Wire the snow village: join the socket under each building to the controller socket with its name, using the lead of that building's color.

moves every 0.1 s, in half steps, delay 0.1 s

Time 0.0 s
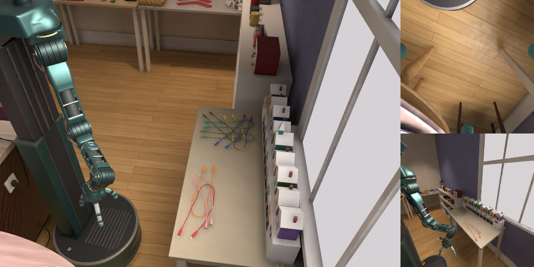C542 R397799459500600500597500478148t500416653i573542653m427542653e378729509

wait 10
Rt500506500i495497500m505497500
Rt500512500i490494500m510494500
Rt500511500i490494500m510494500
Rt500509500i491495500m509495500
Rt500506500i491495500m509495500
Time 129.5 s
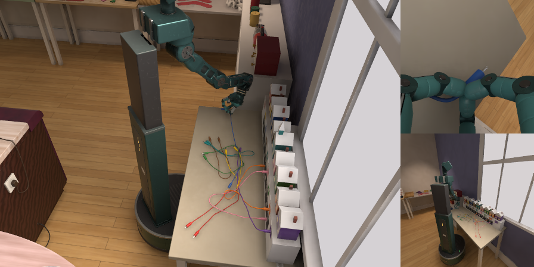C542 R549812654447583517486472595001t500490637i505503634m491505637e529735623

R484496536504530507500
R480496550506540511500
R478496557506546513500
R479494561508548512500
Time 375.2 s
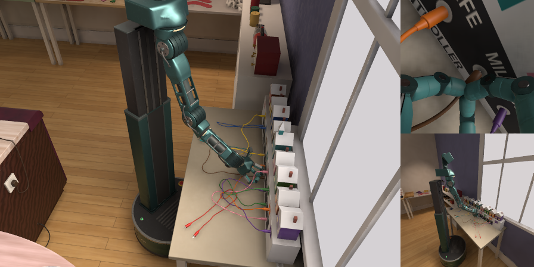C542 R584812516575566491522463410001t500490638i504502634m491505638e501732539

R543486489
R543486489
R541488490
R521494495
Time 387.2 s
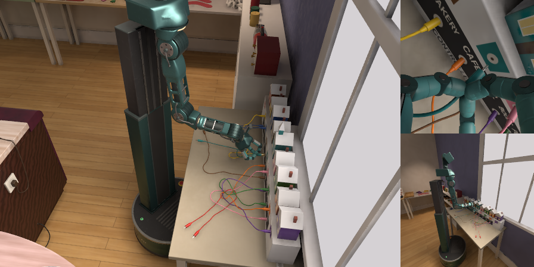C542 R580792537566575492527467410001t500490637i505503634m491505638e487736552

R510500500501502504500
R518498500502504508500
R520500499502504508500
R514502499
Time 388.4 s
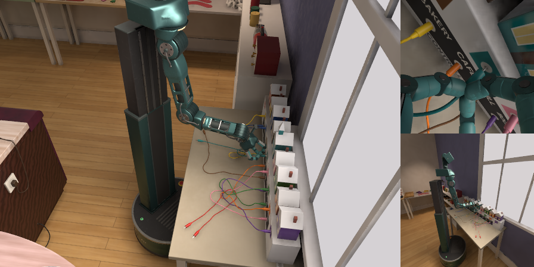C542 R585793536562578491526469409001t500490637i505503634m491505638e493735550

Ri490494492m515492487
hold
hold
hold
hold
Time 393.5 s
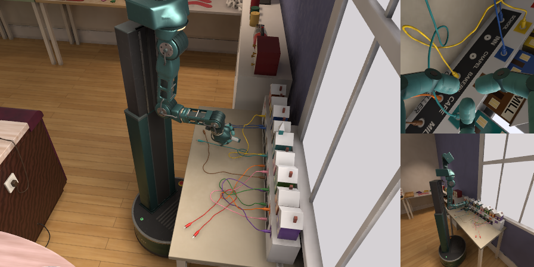C542 R551782558561564546564426519021t500481636i516509636m484509636e467736561

R453518553486426512500
R455524552489428513500
R455532552490428517500
R456538554488428519500
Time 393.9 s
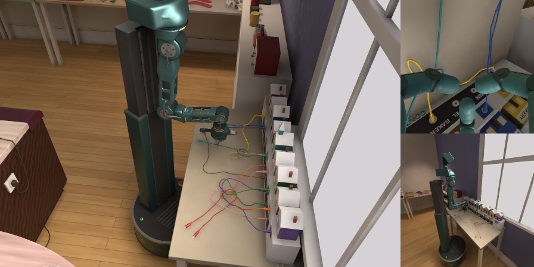C542 R541786570527573563549433556021t500481636i516509636m484509636e469737558

R458544554487430524500
R460548553486432526500
R463552550480436528500
R464556546476440527500
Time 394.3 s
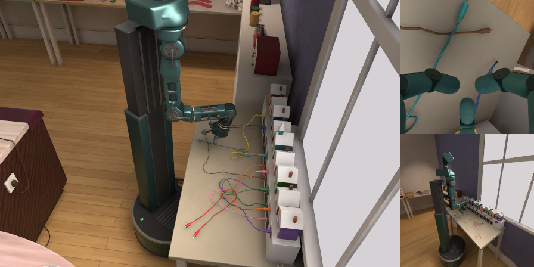C542 R529797582478580557521447582021t500481636i516509636m484509636e482737557

R468552539473448523500
R472546529473458517500
R479536522476468510500
R483528514481476507500
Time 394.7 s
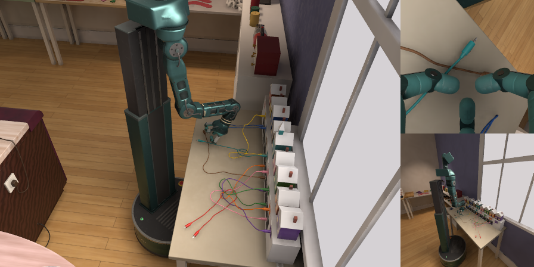C542 R522807588451582528496466594021t500481636i516509636m484509636e493735563

R492514508488486503500
hold
R500500498
hold
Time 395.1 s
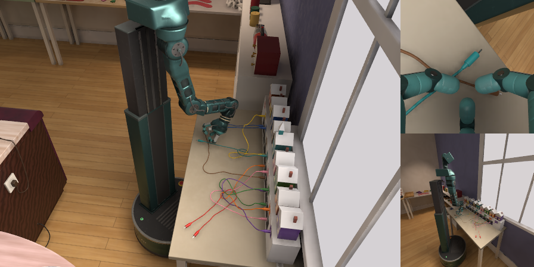C542 R520810590447583518489472595021t500481636i516509636m484509636e495735566

hold
hold
R483510504500496500500
R465522509500490500500
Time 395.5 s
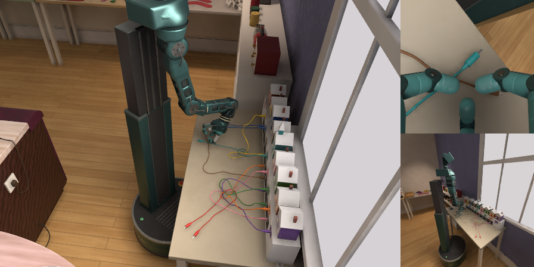C542 R520810589447583518489472595021t500481636i516509636m484509636e495735565

R453532510500488500500
R455536509500490500500
R467538506
R483536504
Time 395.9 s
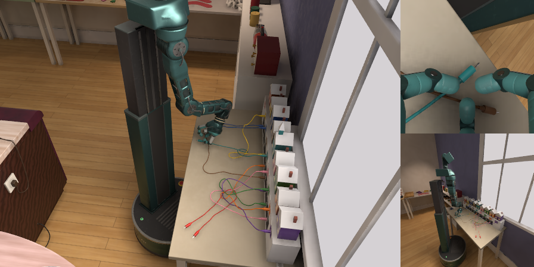C542 R511817591446583514482472594021t500481636i516509636m484509636e491736565

R495528503
R498518500
R500508500
Rm500500501
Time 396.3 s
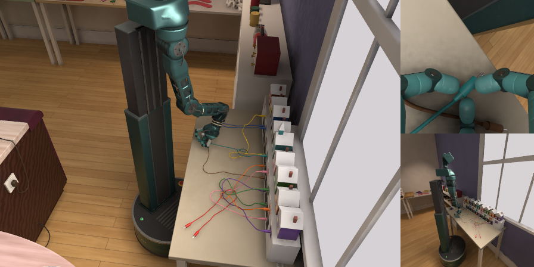C542 R510822592446583514482472594021t500481636i516509636m484509636e492735566

hold
hold
R502504501500498502500t500505500i496498500m504498500
R505506505500496502500m504498500
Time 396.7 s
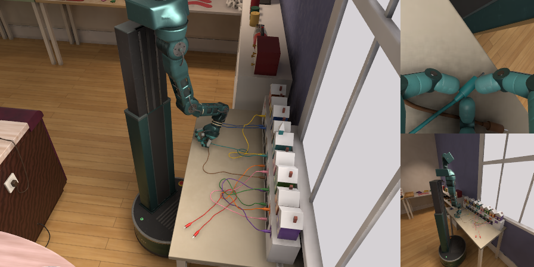C542 R510822592446583514482472594020t500481636i516509636m484509636e492735567

R505506503i496498500m504498500
R500506500498498500500t500504500i496497500m503498501
Rt500504500i496497500m503498501
R497504497t500502500i498499500m500500501
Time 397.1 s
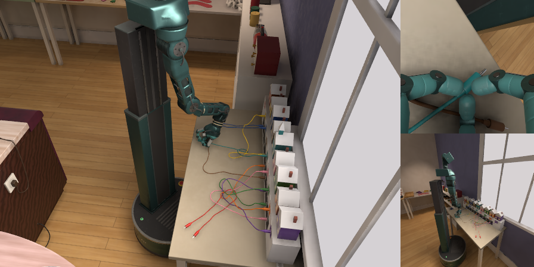C542 R511822593446583514480471594010t500486636i512507637m490506635e494735568

Rt500503498i496498498m503498499
R495502497t500504497i495497497m505497497
R495496497
R495488497i496498497m506497496
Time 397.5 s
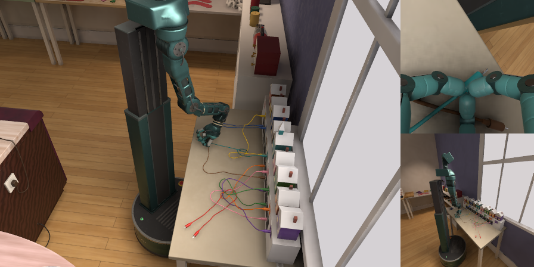C542 R511822593446583514480471594006t500488637i508505635m490506636e493735567

R497476497t500505497i496498498m507496496
R500468498t500506496i496498498m507496495
R500476500t500504498i499499500m505497497
Rt500505497i498499499m506496496
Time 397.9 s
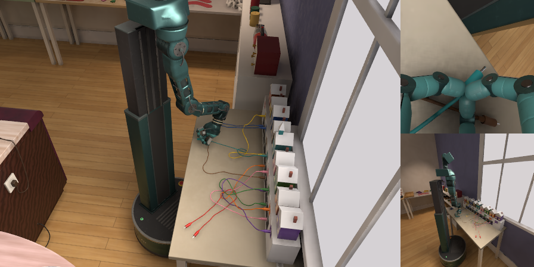C542 R511818592446583513480472594002t500489636i506503633m491505636e491735566

Rm507496495
hold
Ri497499499
hold
